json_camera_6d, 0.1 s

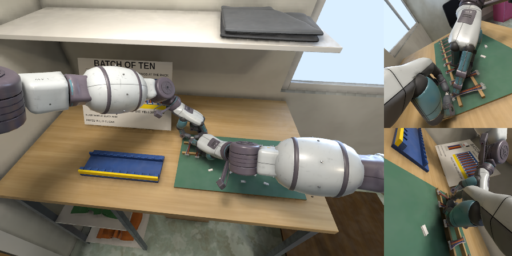R 70 99 764, 10 32 94, -74 -61 29, 0, tips 44 96 117, 37 144 146, 7 49 80. L 4 43 812, 2 76 65, -100 0 4, 3, tips 24 -41 133, 27 -73 136, 9 -56 79. Base. Head 0 46. Camera 631, 0 -70 -71
{"right": {"position": [0.070, 0.099, 0.764], "rotation": [-0.670, 0.721, -0.176, -0.736, -0.614, 0.285], "gripper": 0.000, "thumb": [0.044, 0.096, 0.117], "index": [0.037, 0.144, 0.146], "middle": [0.007, 0.049, 0.080]}, "left": {"position": [0.004, 0.043, 0.812], "rotation": [-0.028, 0.649, -0.760, -0.999, -0.001, 0.036], "gripper": 0.003, "thumb": [0.024, -0.041, 0.133], "index": [0.027, -0.073, 0.136], "middle": [0.009, -0.056, 0.079]}, "base": [0.000, 0.000, 0.000], "head": [-0.001, 0.798]}

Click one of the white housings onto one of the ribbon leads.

{"right": {"position": [0.071, 0.106, 0.772], "rotation": [-0.654, 0.736, -0.175, -0.743, -0.581, 0.331], "gripper": 0.000, "thumb": [0.044, 0.096, 0.117], "index": [0.045, 0.129, 0.152], "middle": [0.007, 0.049, 0.080]}, "left": {"position": [0.003, 0.042, 0.814], "rotation": [-0.028, 0.648, -0.761, -0.999, 0.000, 0.037], "gripper": 0.000, "thumb": [0.025, -0.048, 0.130], "index": [0.028, -0.066, 0.133], "middle": [0.009, -0.056, 0.079]}, "base": [0.000, 0.000, 0.001], "head": [-0.001, 0.798]}
